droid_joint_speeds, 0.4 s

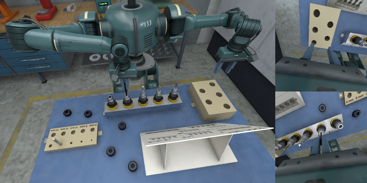R joints 117 31 -103 124 -70 79 -84, 325 -78 218, 0 0 -100, -13 -99 0, 7. L joints 101 91 -84 123 100 -105 29, 316 397 237, 0 0 -100, -8 -100 0, 46. Torso joints 425. Base. Camera 760 -64 690, -64 6 -77, 13 99 -3

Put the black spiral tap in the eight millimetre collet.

[-0.01, 0.00, -0.01, 0.01, -0.02, -0.01, 0.01, 1.00, 0.00, 0.00, 0.00, 0.00, 0.00, 0.00, 0.00, 0.58, 0.000, 0.000, 0.000, 0.000]
